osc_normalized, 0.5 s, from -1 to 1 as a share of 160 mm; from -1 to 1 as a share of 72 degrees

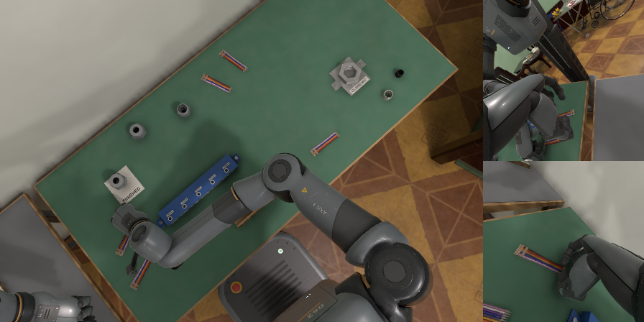R 523 180 -1, 1 0 -100, 95 31 0, 5, tips 17 30 107, 25 59 109, 6 44 74, -13 40 67. L 407 358 168, 0 0 -100, 77 64 0, 20, tips 17 -21 108, 26 -71 109, 6 -44 75, -13 -40 66. Camera 317 -59 1057, 14 -11 -98, -62 -78 -1

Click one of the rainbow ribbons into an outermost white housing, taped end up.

[0.000, 0.000, 0.000, 0.000, 0.000, 0.000, 1.00, 0.002, 0.023, -0.003, 0.000, -0.020, -0.004, 0.000, 0.000, -0.022, 0.000, 0.000, -0.022, 0.000, 0.000, 0.000, 0.000, 0.000, 0.000, 0.58, 0.000, 0.000, 0.000, 0.000, 0.000, 0.000, 0.000, 0.000, 0.000, 0.000, 0.000, 0.000]
